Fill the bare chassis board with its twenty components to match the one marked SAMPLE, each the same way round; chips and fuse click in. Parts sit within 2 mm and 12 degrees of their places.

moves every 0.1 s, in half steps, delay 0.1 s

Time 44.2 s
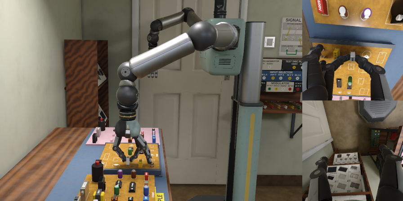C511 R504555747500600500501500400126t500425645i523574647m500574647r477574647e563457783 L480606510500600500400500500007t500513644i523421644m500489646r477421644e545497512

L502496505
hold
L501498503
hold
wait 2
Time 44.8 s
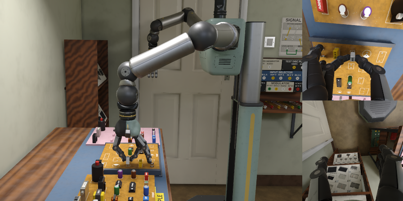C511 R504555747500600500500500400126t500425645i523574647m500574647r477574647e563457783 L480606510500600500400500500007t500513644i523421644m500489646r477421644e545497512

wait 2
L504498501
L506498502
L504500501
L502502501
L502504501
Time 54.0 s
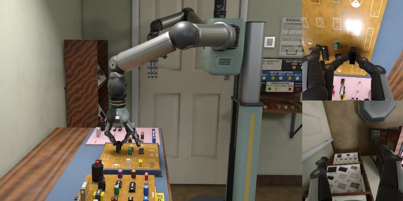C511 R504555747500600500501500400126t500425645i523574647m500574647r477574647e563456783 L468602542500600501400500499010t500515644i523419644m500487646r477419644e531496521

hold
L501498503i500503501r500503501
L500498504
L501498503
hold
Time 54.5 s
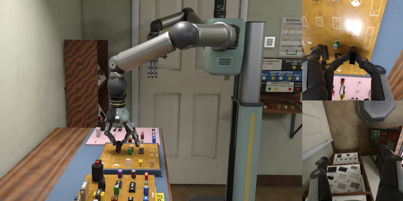C511 R504555747500600500500500400126t500425645i523574647m500574647r477574647e563456783 L468602543500600501400500499010t500515644i523422645m500487646r477422645e530496522

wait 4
L504498500
L506498500
L506500500500498500500
L504504501
L502504501
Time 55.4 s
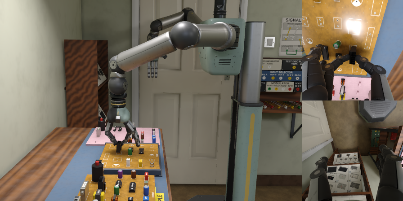C511 R504555747500600500500500400126t500425645i523574647m500574647r477574647e563456783 L469602543500600501400500499010t500515644i523422645m500487646r477422645e531496521

L502504501
hold
L503502499
hold
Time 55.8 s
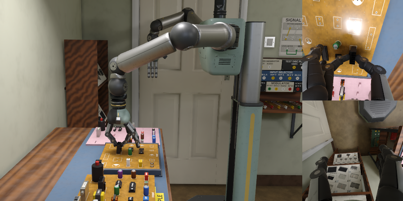C511 R504555747500600500500500400126t500425645i523574647m500574647r477574647e563456783 L469603543500600501400500499010t500515644i523422645m500487646r477422645e531497521

hold
hold
L502500501t500494498m500509496
L502502501t500501500m500501500
Lm500499500
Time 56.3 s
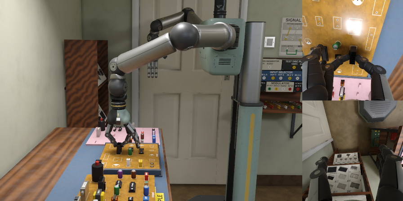C511 R504555747500600500500500400126t500425645i523574647m500574647r477574647e563456783 L468604543500600501400500499011t500515644i523422645m500487646r477422645e530497522

Lt500501500
Lm500499500
L502498501t500501500m500499500
L502494501t500504500m500496500
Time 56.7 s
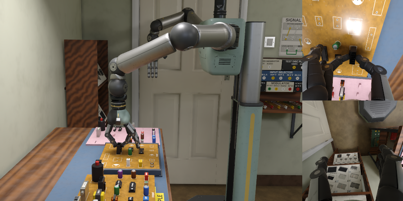C511 R504555747500600500500500400126t500425645i523574647m500574647r477574647e563456783 L469604543501600501400501499014t500517645i523422645m500485646r477422645e530497522

L502488501
L504482501i500494497r500494497
L507478509i500485492r500485492
L516478532t500501500i500483490r500483490
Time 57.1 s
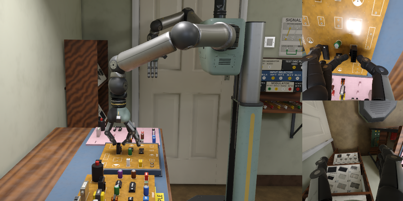C511 R504555747500600500500500400126t500425645i523574647m500574647r477574647e563456783 L469601544500600501400500499021t500520645i523416642m500482646r477416642e531496521

L530482558i500485490m500499500r500485490e500490500
L545490587i500489492r500489492e494494504
L555496610499502502500i500493494r500493494e486496508
L559500622
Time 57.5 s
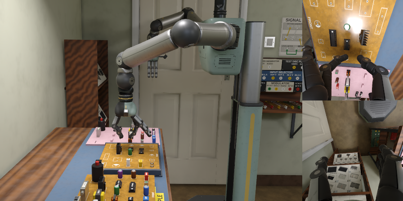C511 R504555747500600500500500400126t500425645i523574647m500574647r477574647e563456783 L478599562500600500400500499022t500521645i523399630m500481646r477399630e531494521

L560506620i500499499r500499499
L554524607i500498498r500498498
L544542584502500501500
L527556553i500496496r500496496
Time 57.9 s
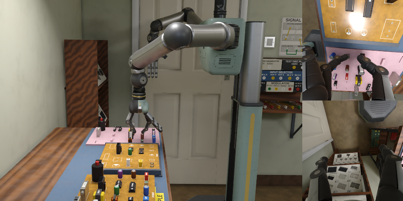C511 R504555747500600500500500400126t500425645i523574647m500574647r477574647e563456783 L489604585499600500400499499022t500521645i523401633m500481646r477401633e523499528

L515560523i500496496r500496496
L506542507
L504522500
L503508499
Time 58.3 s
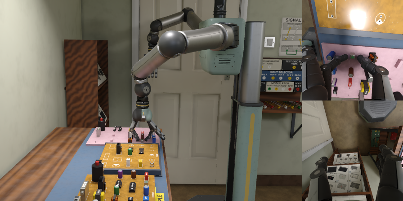C511 R504555747500600500501500400126t500425645i523574647m500574647r477574647e563456783 L491613588499600501400499499022t500521645i523402633m500481646r477402633e521504531

hold
Li500496496r500496496
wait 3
Li500496496r500496496
hold
hold
Lr500494494
Li500496496
Lr500496496
Lr500496496
hold
Li500496496r500496496
Lt500499500i500495495
Lt500496500m500504500
hold
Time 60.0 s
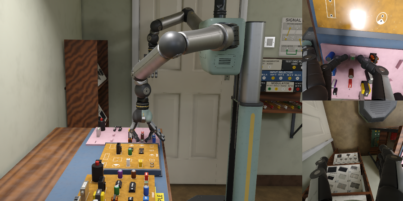C511 R504555747500600500500500400126t500425645i523574647m500574647r477574647e563456783 L491614588499600501400499499022t500520645i523402634m500481646r477402633e521504531

Lt500496500
Lt500496500m500504500
Lt500496500
Lm500504500
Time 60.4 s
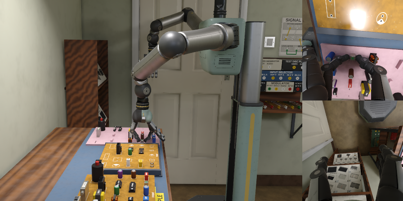C511 R504555747500600500500500400126t500425645i523574647m500574647r477574647e563456783 L491614588499600501400499499012t500516645i523402633m500486646r477402633e521504531

Lt500498499i500496496m500504499r500496496
Lt500494497i500498498m500510496r500498499
Lt500490496i500502501m500515493r500502502
L501498498t500491496i500504503r500505504
